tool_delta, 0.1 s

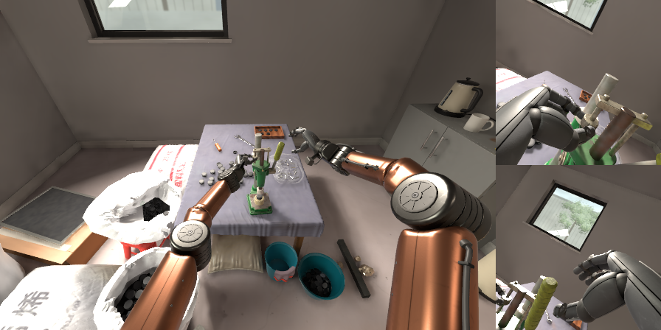R 171 418 671, -54 64 54, -10 -69 72, 50, tips 12 8 105, 18 71 105, 3 71 105, -10 72 102. L 24 551 756, 81 23 54, 56 0 -83, 6, tips 13 -26 103, 13 -52 105, 6 -38 53, -8 -36 47. Camera 880, 0 62 79, 100 0 0

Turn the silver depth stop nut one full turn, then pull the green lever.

R500500500500500500501t500500500i500500500m500500500r500500500 L498503504501500500503t500503500i501497500m500500500r500500500
